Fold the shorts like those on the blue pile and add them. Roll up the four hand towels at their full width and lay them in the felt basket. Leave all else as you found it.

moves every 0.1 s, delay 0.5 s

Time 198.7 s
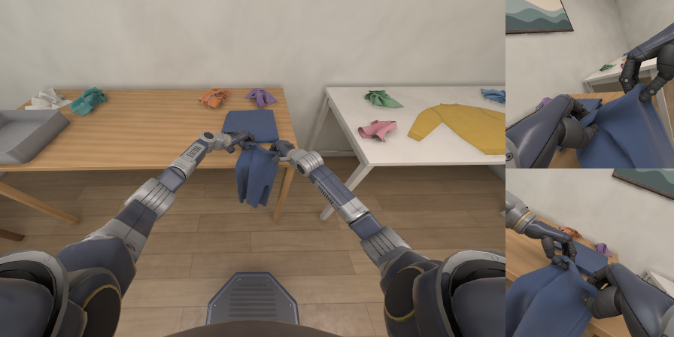C551 R523641381468590530490465593003t520544622i524564626m504561625r488555620l473557609e585617276 L499645400551585514444545431000t522455622i519438626m504443625r487448621l473446610e432601304 E500552

R507500508 L504498499501497501500
R507501508500499501500 L504498499501497501500
R507500509 L504498499500497501500
R506500509501500501500 L503498500500497501500
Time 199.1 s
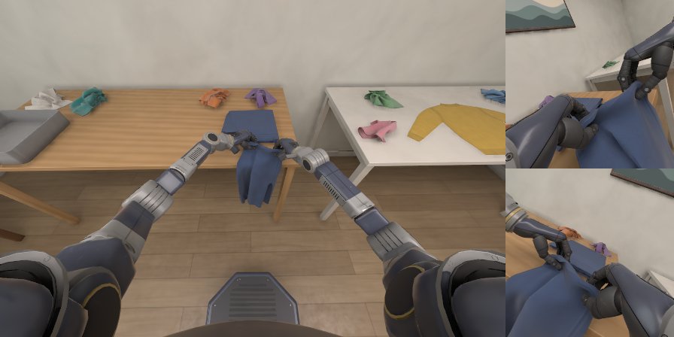C551 R528642385466589530489465593003t520544622i524564626m504561625r488555620l473557609e589613278 L500645399548586517446544428000t522455622i519438626m504443625r487448621l473446610e430602303 E500552

R506500508501500501500 L504498499500498501500
R506501508500499501500 L504498499500498501500
R507500509500499501500 L504498499500497502500
R507500509 L504498499500497502500
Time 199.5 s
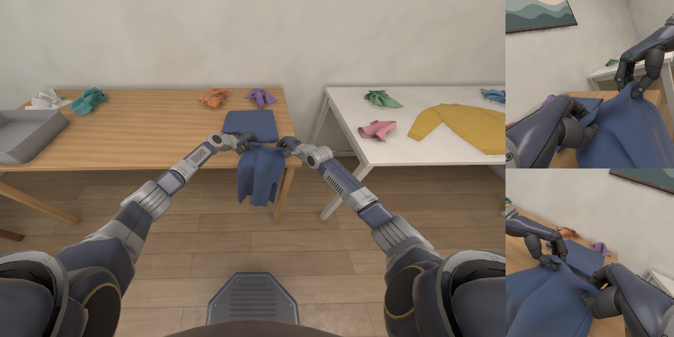C551 R532642389465589529488465593003t520544622i524564626m504561625r488555620l473557609e591610281 L502645399545587519449543426000t522455622i519438626m504443625r487448621l473446610e429602303 E500552

R506500509501500501500e502489510 L504498499500497501500
R505498509e501490510 L504497502501497501500
R505496510501500501500 L503496505501497501500
R504497510502500500500 L503495506501497501500
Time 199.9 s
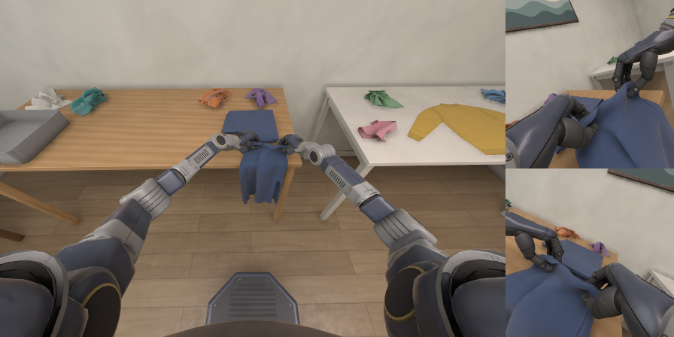C551 R534643393463588529487464593003t520544622i524564626m504561625r488555620l473557609e592607284 L504645400543588520451542423000t522455622i519438626m504443625r487448621l473446610e429601304 E500552

R504496510502501500500 L504495505502496501500
R503496510502501500500 L504495505502496501500e505491507
R503497509502500500500 L503494505501497500500e505491507
R502498505 L501496503501498500500
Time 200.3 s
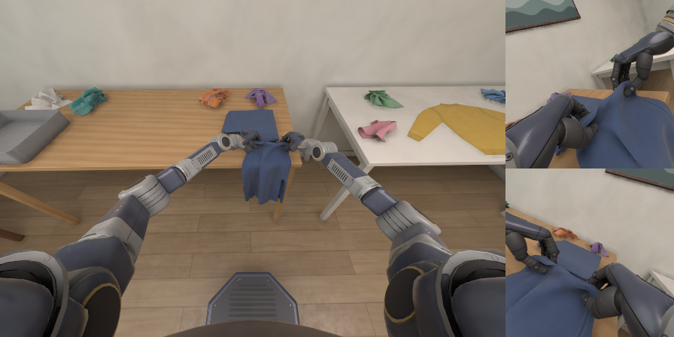C551 R537643398462588529487464592003t520544622i524564626m504561625r488555620l473557609e593603287 L506644401540589523454541422000t521455622i519438626m504443625r487448621l473446610e429598305 E500552

hold
L500498498
hold
hold
